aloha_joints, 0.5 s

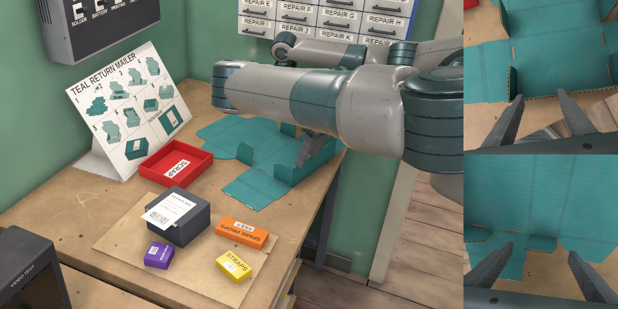R joints 59 19 -57 59 43 -98 -66, 742 -252 76, 1 -21 -98, 99 11 -2, 99. L joints 75 0 -105 94 59 -81 108, 540 -111 81, 26 3 -96, 12 -99 0, 60. Torso joints 841. Base. Camera -111 737 794, 63 -54 -56, -65 -76 2
[1.311, -0.002, -1.830, 1.637, 1.022, -1.416, 1.880, 0.46, 1.035, 0.326, -1.001, 1.032, 0.758, -1.707, -1.155, 0.77, 0.841, 0.000, 0.000, 0.000]

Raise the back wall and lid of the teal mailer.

[1.299, -0.003, -1.837, 1.618, 1.020, -1.402, 1.870, 0.47, 1.007, 0.307, -1.001, 0.958, 0.750, -1.625, -1.188, 0.77, 0.840, 0.000, 0.000, 0.000]
